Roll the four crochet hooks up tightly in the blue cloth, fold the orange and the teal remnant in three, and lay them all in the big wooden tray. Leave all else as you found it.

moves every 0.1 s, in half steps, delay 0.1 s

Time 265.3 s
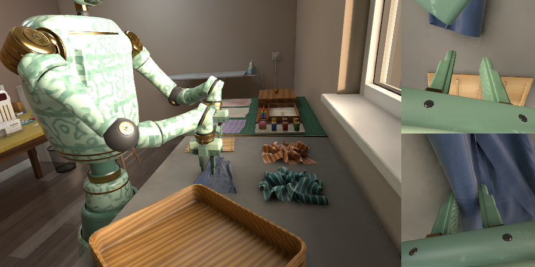C519 R494610464502600505595500467026e436551416 L503593497496599487405500532033e464555561

hold
hold
R497500502500500500497
hold
hold
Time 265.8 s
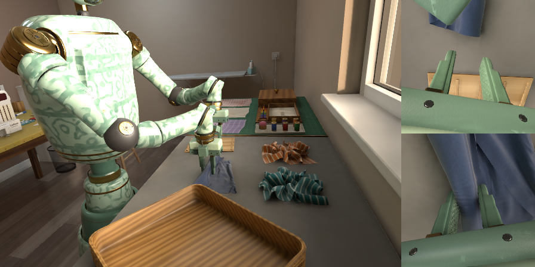C519 R494610464502600505595500467026e436551416 L503593497496599487405500532033e464555561

hold
hold
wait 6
L498498501500500500503
R500498500 L497498502499500498500
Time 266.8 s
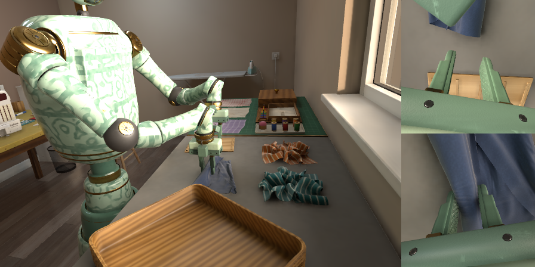C519 R493610465502600505595500467026e436551416 L503593497496599487405500532033e464555561

R499496498 L494498506498500497500
R500494500 L493498507498500497500
R498492501 L493498507498500497500
R498492501 L494498506498500497500
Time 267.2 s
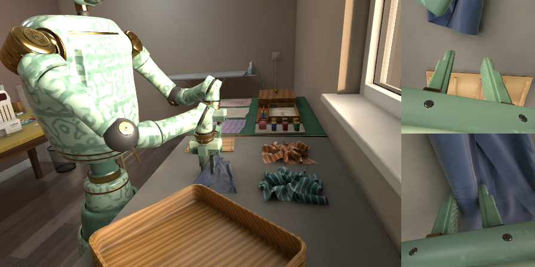C519 R493610465502600505595500467026e436551416 L502593498498599486405502532036e463555563

R500494500 L494498506498500497503
R500494500 L493498507
R500492500 L494496509498500497500
R499492498 L495496508
